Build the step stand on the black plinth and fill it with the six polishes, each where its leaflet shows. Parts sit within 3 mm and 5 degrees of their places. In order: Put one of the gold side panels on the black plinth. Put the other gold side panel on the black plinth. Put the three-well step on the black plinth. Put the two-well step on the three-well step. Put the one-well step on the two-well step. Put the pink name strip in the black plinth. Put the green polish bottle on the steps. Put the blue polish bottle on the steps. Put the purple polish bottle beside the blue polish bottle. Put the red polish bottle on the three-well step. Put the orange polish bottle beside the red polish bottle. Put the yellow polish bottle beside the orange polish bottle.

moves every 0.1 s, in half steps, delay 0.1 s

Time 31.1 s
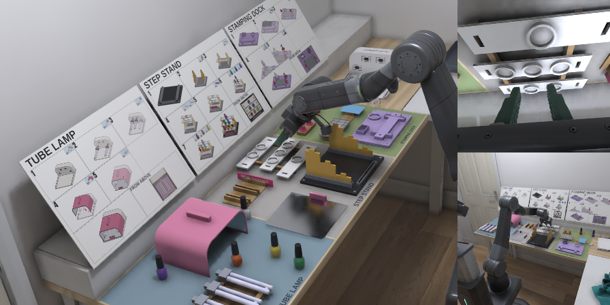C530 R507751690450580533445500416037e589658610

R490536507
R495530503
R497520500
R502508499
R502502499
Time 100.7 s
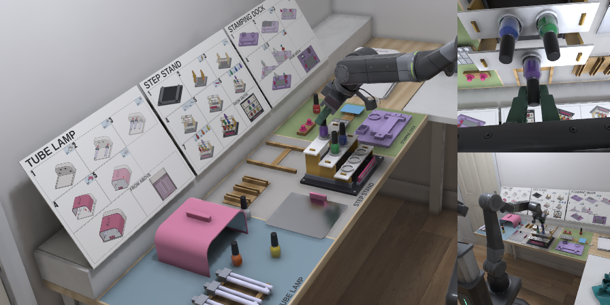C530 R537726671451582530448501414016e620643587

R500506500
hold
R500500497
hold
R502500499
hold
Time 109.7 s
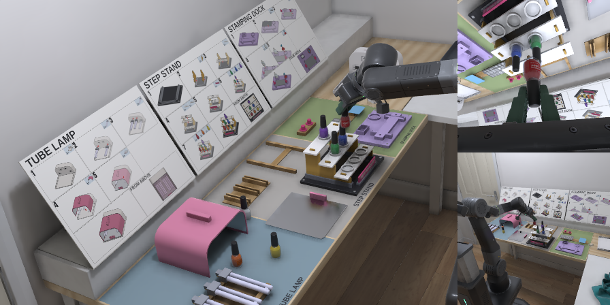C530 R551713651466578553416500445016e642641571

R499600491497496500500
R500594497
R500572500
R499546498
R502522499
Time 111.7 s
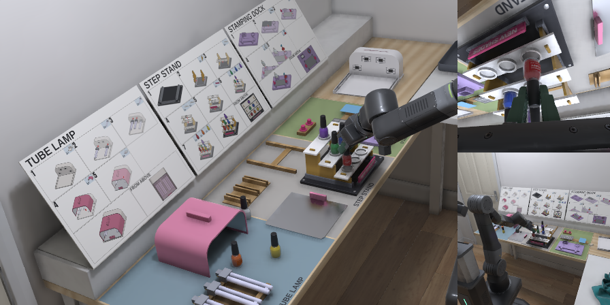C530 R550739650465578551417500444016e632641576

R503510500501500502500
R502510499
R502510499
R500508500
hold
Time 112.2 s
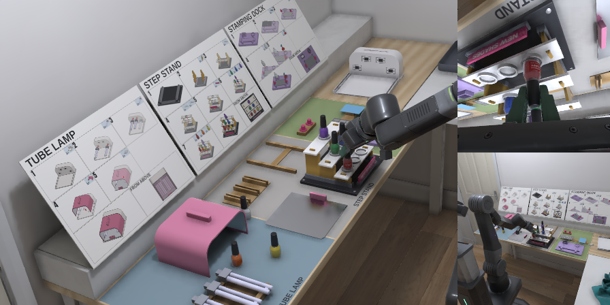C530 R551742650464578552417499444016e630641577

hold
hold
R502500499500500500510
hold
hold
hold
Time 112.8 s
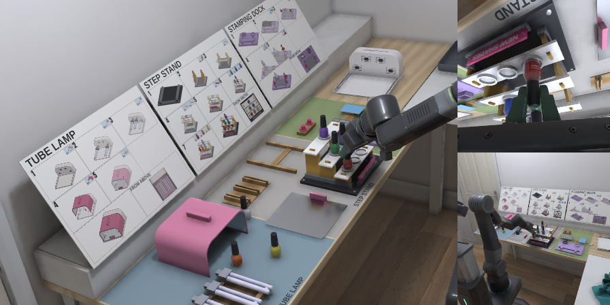C530 R551742650464578552417499444026e630641577

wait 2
R504488492
R511474485
R513458481500496500500
R508454480500494500505
R487470472499490498500
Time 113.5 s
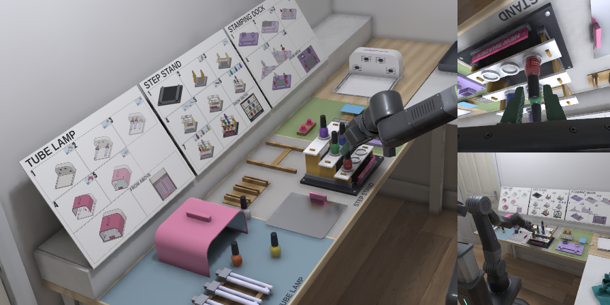C530 R553736647463578551418499442026e639641572

R464488464499486498500
R442502450499480498500
R429506435500476500500
R422508428500474500500
R420508427499472498500
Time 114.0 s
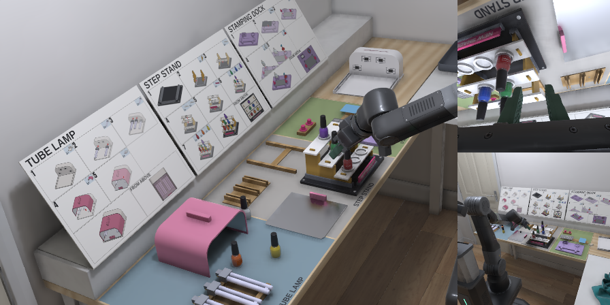C530 R540734633456578544429500429031e635641574

R420508427499472498500
R420506427497472500500
R422506425497472500500
R422508425499472498500
R422508425500472500500
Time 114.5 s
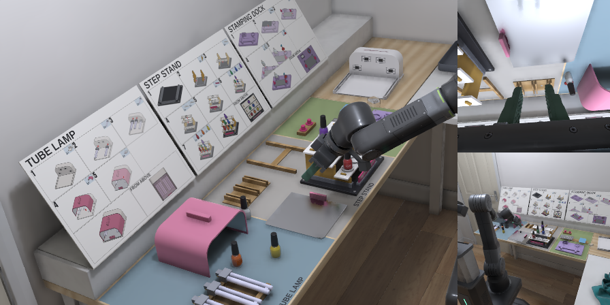C530 R518736613448579531450500414031e623642575

R420508427498472501500
R422506425497472500500
R422506425499472498500
R422506425500472500500
R423506427500474500500
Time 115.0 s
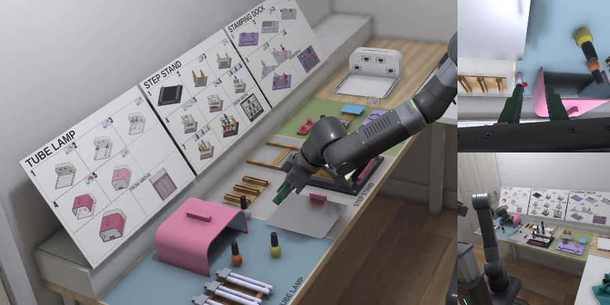C530 R496738593442580516473501404031e607645572

R425506426499474498500
R425506426497472500500
R429506432497474500500
R440506440500478500500
R458508459500484500500
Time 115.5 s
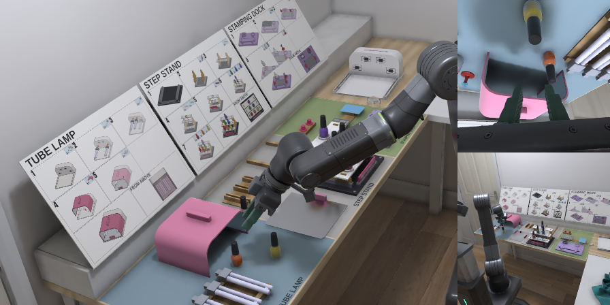C530 R476740574441581502497500400031e591651568

R475510479498490501500
R490506493
hold
hold
hold
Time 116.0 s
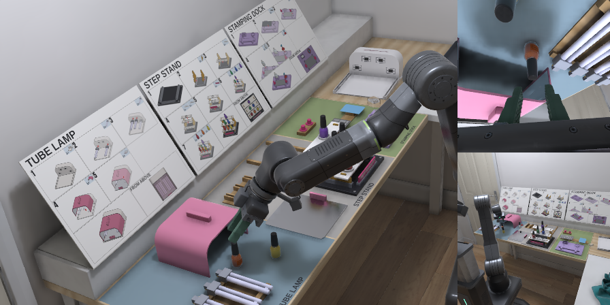C530 R471742569441581498503500400031e587652567

hold
hold
hold
R504496502
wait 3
R500510500
R497524500
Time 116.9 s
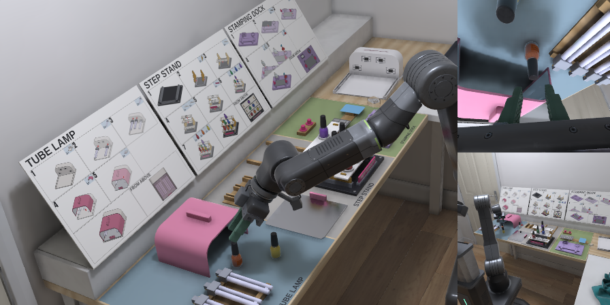C530 R471743569441581498503500400031e587652567

R493538500
R491544501
R494540502
R497528500
R502512499
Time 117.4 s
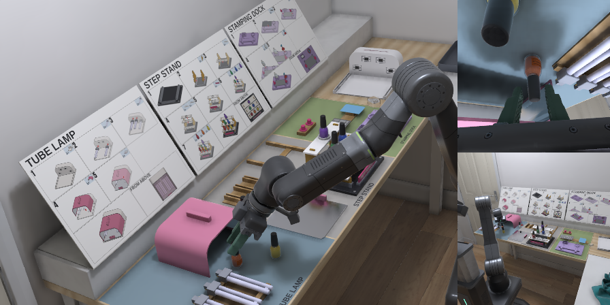C530 R469753569441581498503500400031e581656566

R503502500
hold
R501498502500500500468
hold
R503498500
hold
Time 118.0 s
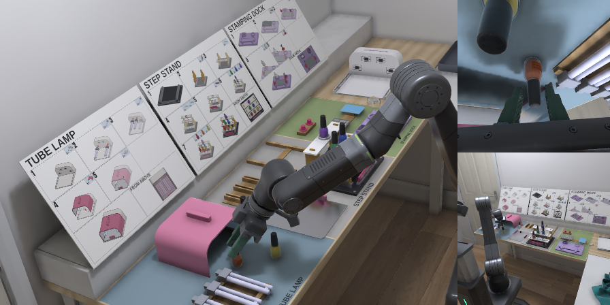C530 R468754569441581498503500400031e581656566

hold
hold
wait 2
R503480500
R503460500500502500500
R506436505500506500500
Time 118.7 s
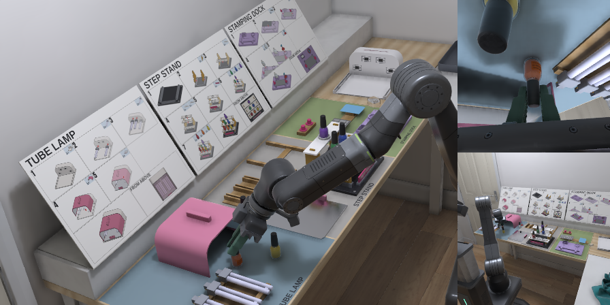C530 R469751569441581498503500400016e583655566

R511424512500508500500
R530436532500510500500
R552458552500512500500
R568472567501512502500
R575478577501512502500
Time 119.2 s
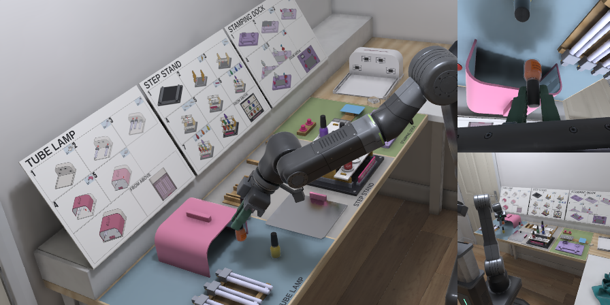C530 R477736577441581503494500400016e596648570

R577480580500514500500
R579482579500514497500
R579482579502514499500
R578482582500514500500
R578482582500514500500
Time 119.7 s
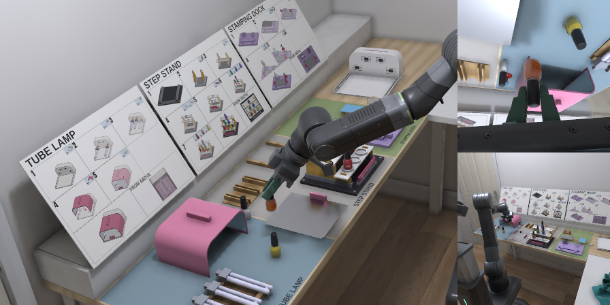C530 R497732599442581511482500402016e614643575

R579482579502512499500
R577482577502512499500
R576482579500514500500
R577482580500514500500
R579482579500514497500
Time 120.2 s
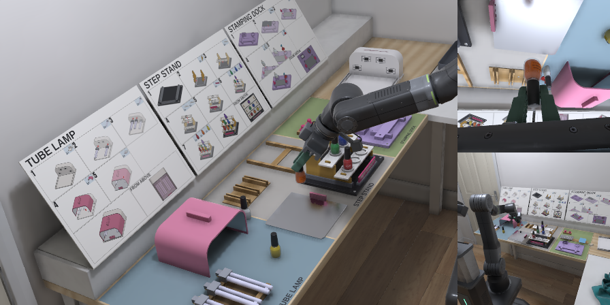C530 R518727620443580517471500404016e630641576

R579482579500514497500
R577482580500514500500
R577482580500514500500
R577482580502514499500
R574482580502514499500
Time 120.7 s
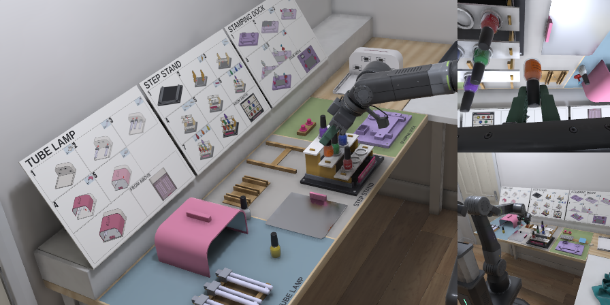C530 R540722642446581524459499409016e638641572

R572486576502514499500
R561506565502512499500
R547532548500512500500
R524564527500512500500
R508582511502510499500
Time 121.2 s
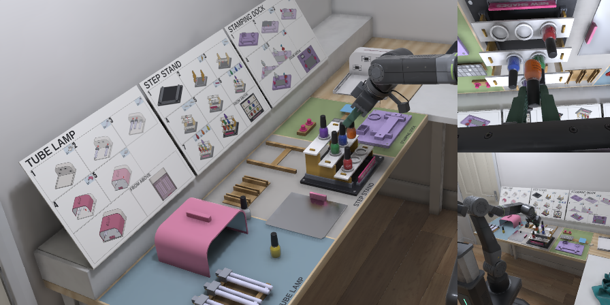C530 R556725659449580530448499414016e636641573

R501570502502506499500
R502548499500504500500
R502524499
hold
hold
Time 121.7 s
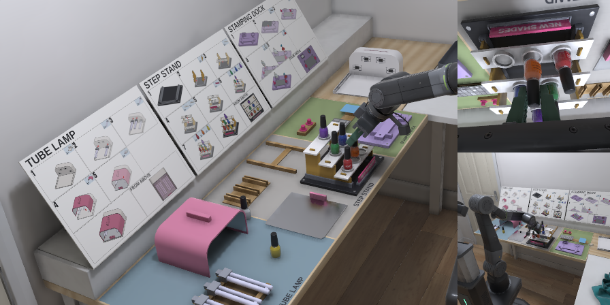C530 R556739659451581533445500417016e632641577

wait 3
R499500498
R496500498
hold
hold
R502500499
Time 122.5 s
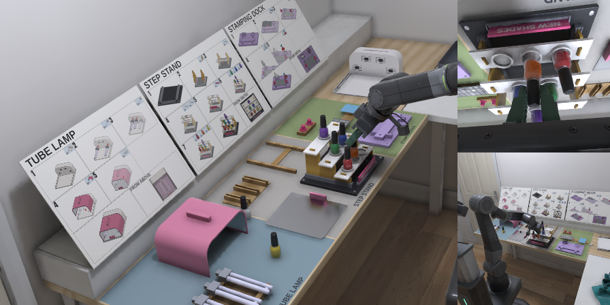C530 R556739659451581533445500417016e631641577

hold
R502502499
R500506500
R500510500502500499500
R502510499
R502510499
R500510500
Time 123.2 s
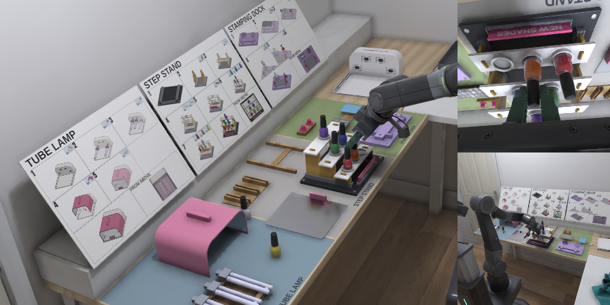C530 R556741659451581533445501417016e630641578

R500506500
hold
hold
R500500500500500500510
hold
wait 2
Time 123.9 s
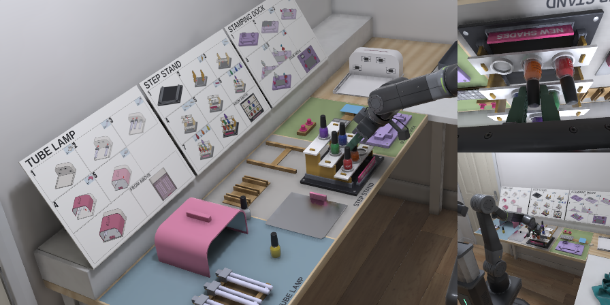C530 R556742659451581533445501417016e630641579

hold
hold
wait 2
R510486493
R518470487
R518448484500496500500
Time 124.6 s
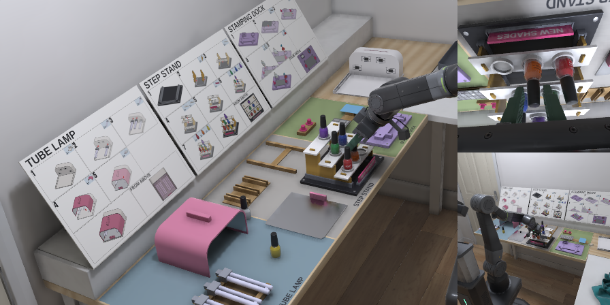C530 R557741658451581533445501417026e633641576

R508438484500492500505
R490452473500492500500
R471478457499490498500
R450498437499486498500
R439508421500484500500
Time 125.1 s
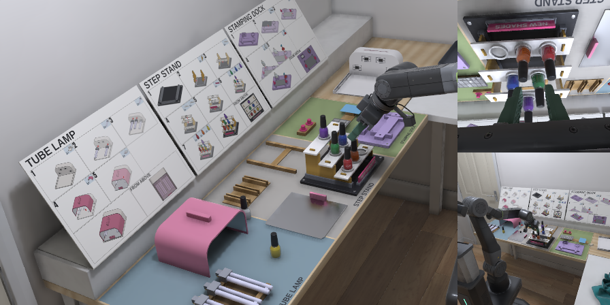C530 R555730650449581529451501413031e640641571

R433512413500482500500
R433512410498482501500
R432512411498482501500
R433512410499482498500
R432514411499482498500
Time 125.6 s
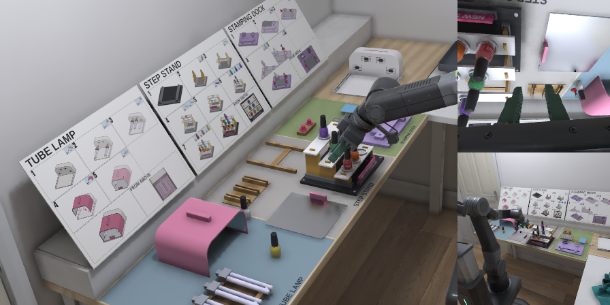C530 R537733627446581521466501406031e638641573

R432512411498482501500
R433512410498482501500
R433512410498482501500
R432512411497482500500
R432512411497482500500
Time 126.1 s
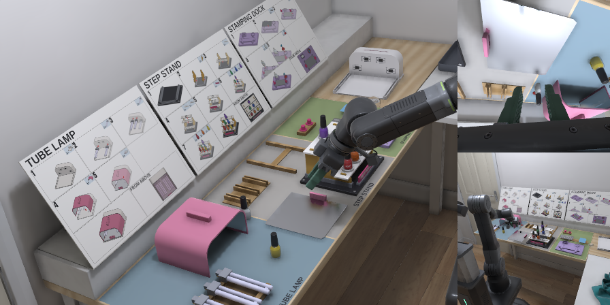C530 R518736603444582512481501402031e626641574

R433514410498482501500
R434512412498482501500
R438510417500484500500
R444512425500486500500
R458514449497490500500
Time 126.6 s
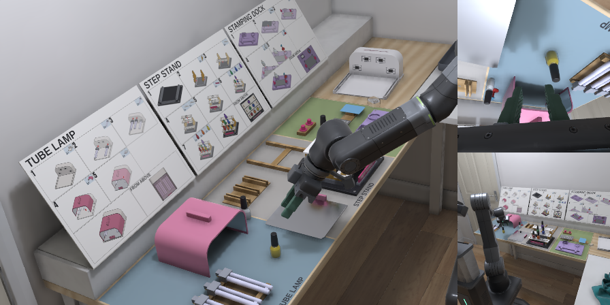C530 R501739579443582503496501400031e611644571

R476514473497494500500
R490508490498496501500
R498502497
hold
hold
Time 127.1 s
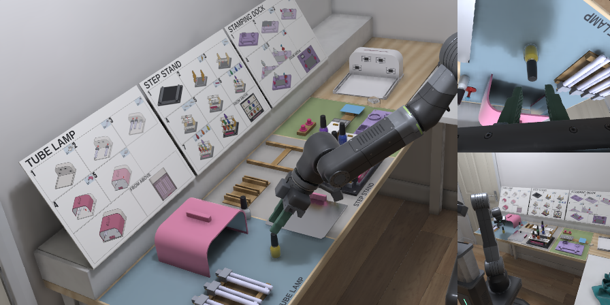C530 R496742574443582499501500400031e607645570

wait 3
R502498503
hold
R503498500
hold
R500500500
R497510500
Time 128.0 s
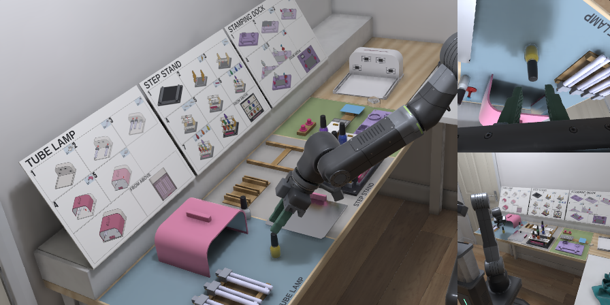C530 R496742574443582499501500400031e607645570

R494522499
R490536500
R488546501
R493542500
R498530501
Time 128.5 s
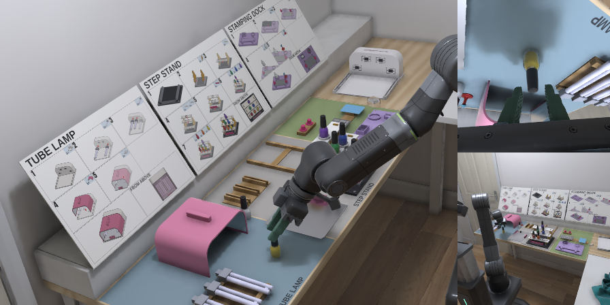C530 R493751574443582499501500400031e600647569

R500514500
hold
hold
R501498502501500502468
R501498502
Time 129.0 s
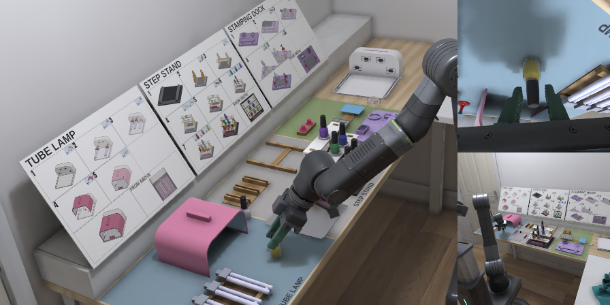C530 R493754574443582499501500400031e598648569

R503498500
hold
hold
hold
hold
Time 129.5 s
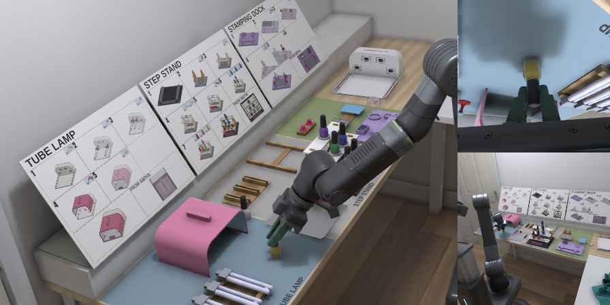C530 R493754574443582500501500400016e598648569

hold
R501482502500502500500
R501462502
R501434502500506500500
R505416507500510500500
R518418522500512500500
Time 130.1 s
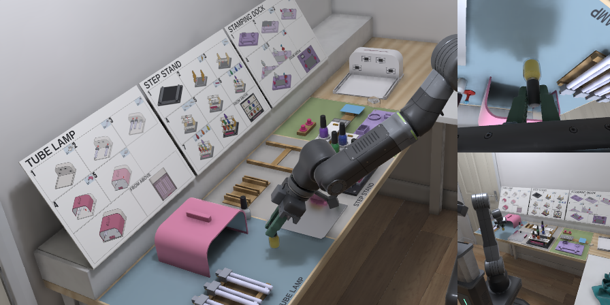C530 R493741574443582502496500400016e606645569

R532436541500512500500
R547458565500514500500
R558476581500514500500
R563484588500514500500
R563486588502516499500
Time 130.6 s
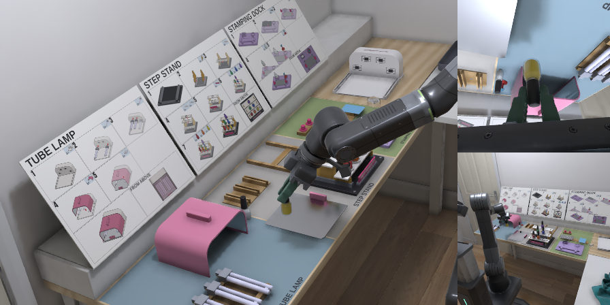C530 R506730592443582509484500401016e621642574

R564486587502516499500
R564486587500514500500
R564486589500514500500
R564486589502516499500
R564486587502516499500
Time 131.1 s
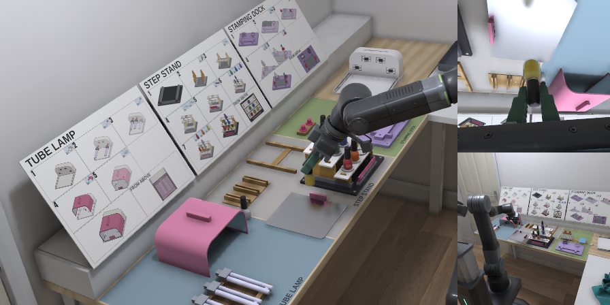C530 R523726616445582517470500404016e634641574

R564486587502516499500
R563486588502514499500
R563486588500514500500
R563486588500516500500
R564486589502516499500
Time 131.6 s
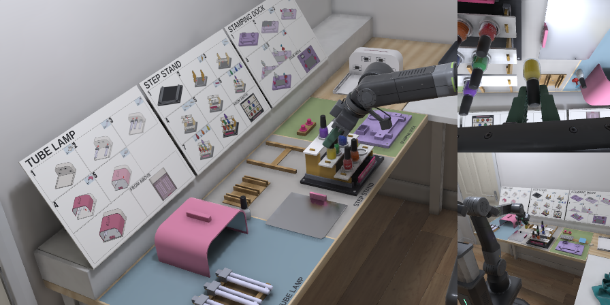C530 R541723639448582524458499409016e639641572

R564488589502516499500
R563486588502516499500
R562488586502514499500
R561494585502514499500
R549514568500514500500
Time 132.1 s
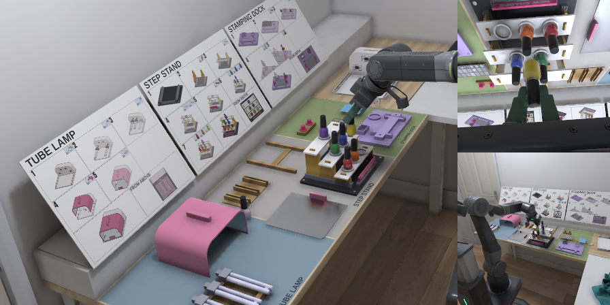C530 R558720662452582531446500416016e637641573

R535536549500514500500
R520566528502514499500
R508580511502512499500
R501570502
R499546498500502500500
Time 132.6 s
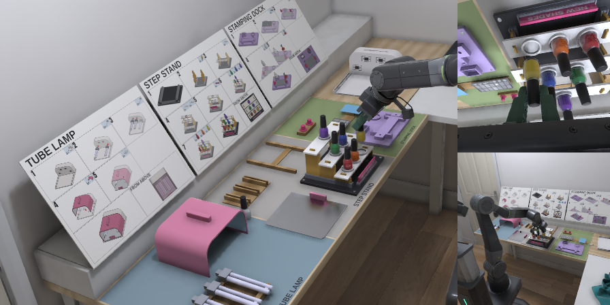C530 R563736670455582536437500422016e630641579

R499522498
R502506499
hold
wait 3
R499498498
R498500497
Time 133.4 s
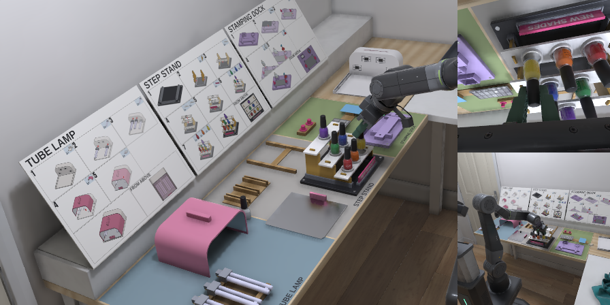C530 R563739670455582536437500422016e629641581

hold
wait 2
R500500500
R500506500
R502510499498500501500
R500510497
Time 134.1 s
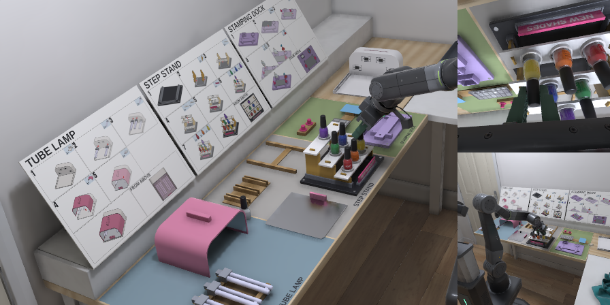C530 R563740669455582535437499422016e628641581

R502510499
R500510500
R500508500
hold
R500500497
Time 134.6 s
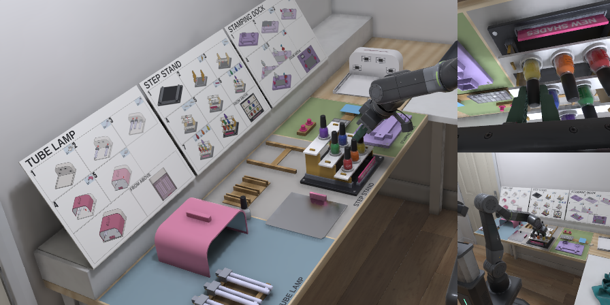C530 R563742670455582535437499422016e627642582

hold
hold
R502500499500500500511
hold
hold
R499500498
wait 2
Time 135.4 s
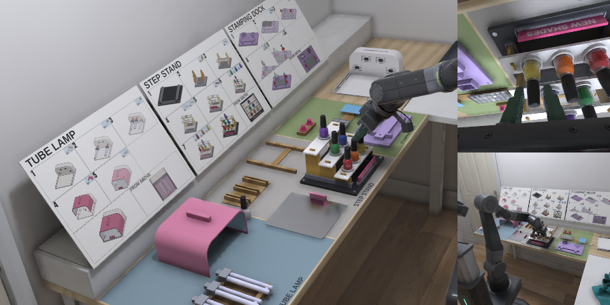C530 R563743669455582535437499422027e628642582

R502498499
R508488494
R515474487
R526452479498500497500
R538436470494500492540
